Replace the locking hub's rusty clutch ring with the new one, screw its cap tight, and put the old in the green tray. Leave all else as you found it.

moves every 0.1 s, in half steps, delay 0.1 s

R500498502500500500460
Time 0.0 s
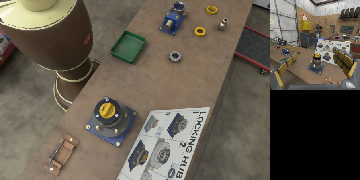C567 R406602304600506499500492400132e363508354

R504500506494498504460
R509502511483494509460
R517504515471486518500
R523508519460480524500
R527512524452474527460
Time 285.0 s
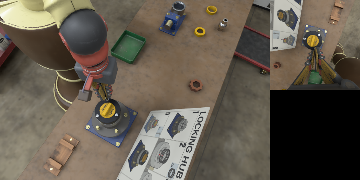C567 R475633308501600500402501518004e427496375

hold
hold
hold
R498498504
R500498506
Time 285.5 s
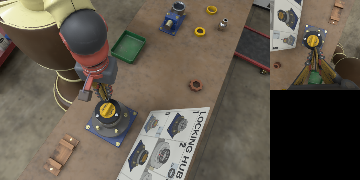C567 R475633308501600500402501518004e427496375

R500500504
R500500504
R498502502
R498504502
hold
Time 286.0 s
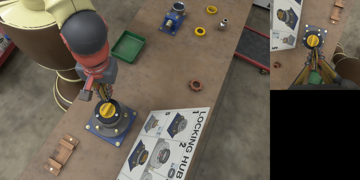C567 R475634308501600499402501518004e427497375

hold
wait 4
R500498502500524500500
R502496500500552500500
R502496500500580500500
R502496498500598498500
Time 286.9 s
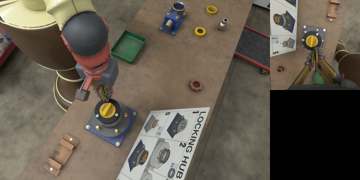C567 R475634308501600500406501535004e428497374

R502496496500610498500
R502496496500616498500
R500496496500618500500
R500496496498618500500
R498496496498618500500
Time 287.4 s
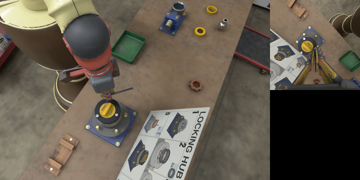C567 R476634307501600500479500598004e428498373

R496496496498620498500
R494496496500620498500
R494496498500618498500
R494496500500618500500
R494496500500618500500
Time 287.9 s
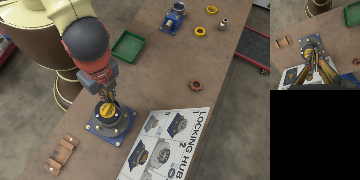C567 R476634306501600500577499564004e428498372

R492496501500618498500
R492496503498618498500
R494496504498620500500
R494496506500616500500
R496496506500598498500
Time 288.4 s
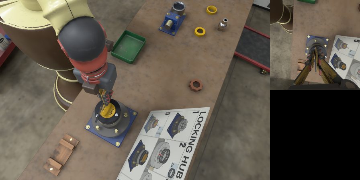C567 R474635305500600499592499461004e428498373

R496496506500574498500
R498490504
R500484502500500500500
R500484502500462500500
R500492502500432500500
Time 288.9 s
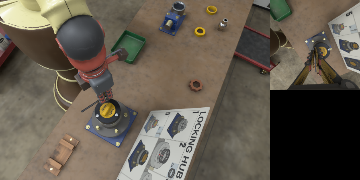C567 R474633306501600500561499421004e427497374

R502496500500406502500
R504496498500392502500
R506498500500386502500
R506496502498384500500
R504496504498384500500
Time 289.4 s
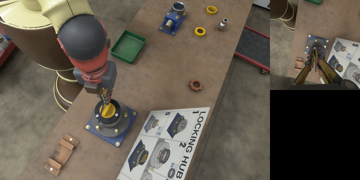C567 R475633305500600500600500493004e428497373

R504494506500384500500
R504496506500384502500
R504496506500384502500
R501498508500384502500
R499496508498384500500
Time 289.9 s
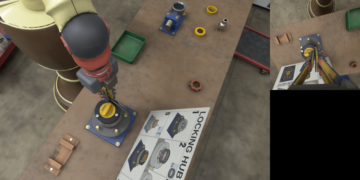C567 R476633306500600500554500584004e428497373

R499496508498384500500
R497496508500384502500
R497498508500384502500
R497498508500384500500
R494496508500384500500
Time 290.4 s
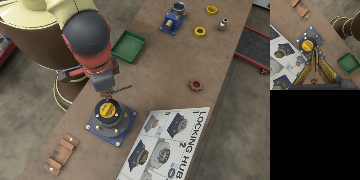C567 R476633307500600500452500588004e428497374

R494496508498384502500
R494496506498392502500
R494496504500406500500
R496498502500428500500
R496500502500450500500
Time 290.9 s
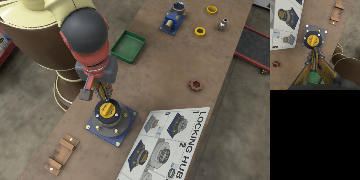C567 R475633308500600500400500508004e427496375

R498502504500474500500
R498502504
R498504502
R498504502
hold
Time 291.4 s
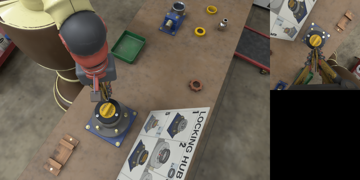C567 R475634308501600500401501484004e427497375

hold
hold
R500498502
R500498502498504500500
R500498502498524500500
